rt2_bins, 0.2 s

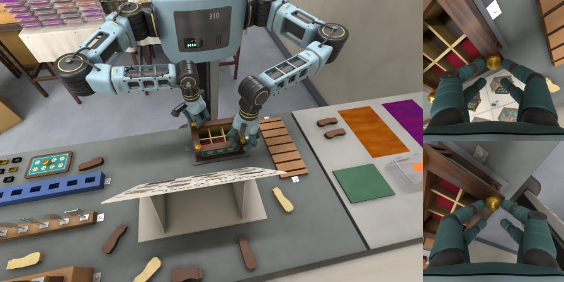R 324 -73 95, -5 8 -100, -84 -55 0, 24, tips 18 -21 131, 19 19 131, -19 20 131, -19 -20 131. L 464 68 95, 9 -6 -99, 59 81 0, 23, tips 19 20 131, 19 -20 131, -19 -20 131, -19 20 131. Base. Camera 840 -119 691, -56 11 -82, 20 98 -1

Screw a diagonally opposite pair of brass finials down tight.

0 128 128 128 128 128 129 206 128 128 128 128 126 127 128 126 127 128 130 128 128 128 128 128 128 129 211 128 127 128 128 130 127 128 130 128 128 126 128 128 128 128
